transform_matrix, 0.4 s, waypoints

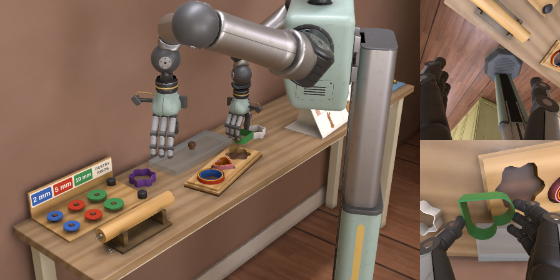R 324 -424 904, 0 1 -100, 38 92 1, 72, tips 0 -48 145, 23 43 147, 0 42 147, -23 35 146. L 430 224 1163, 0 0 -100, 0 -100 0, 126, tips 0 76 145, 23 -74 147, 0 -74 147, -23 -74 147. Base. Camera 30 1677 1879, 17 -89 -43, -98 -19 0
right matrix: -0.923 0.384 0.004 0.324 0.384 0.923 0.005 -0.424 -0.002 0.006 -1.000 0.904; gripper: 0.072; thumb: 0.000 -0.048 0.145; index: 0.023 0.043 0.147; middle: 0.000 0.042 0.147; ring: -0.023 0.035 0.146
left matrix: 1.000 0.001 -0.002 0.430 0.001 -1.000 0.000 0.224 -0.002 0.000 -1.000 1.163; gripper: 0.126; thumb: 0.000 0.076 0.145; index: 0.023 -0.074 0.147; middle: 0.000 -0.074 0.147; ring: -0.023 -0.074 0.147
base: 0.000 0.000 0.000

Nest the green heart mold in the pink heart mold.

right matrix: -0.719 0.695 0.002 0.345 0.695 0.719 0.004 -0.348 0.002 0.004 -1.000 0.905; gripper: 0.056; thumb: 0.000 -0.042 0.145; index: 0.023 0.037 0.147; middle: 0.000 0.036 0.147; ring: -0.023 0.036 0.146
left matrix: 1.000 0.001 -0.001 0.430 0.001 -1.000 -0.001 0.225 -0.001 0.001 -1.000 1.163
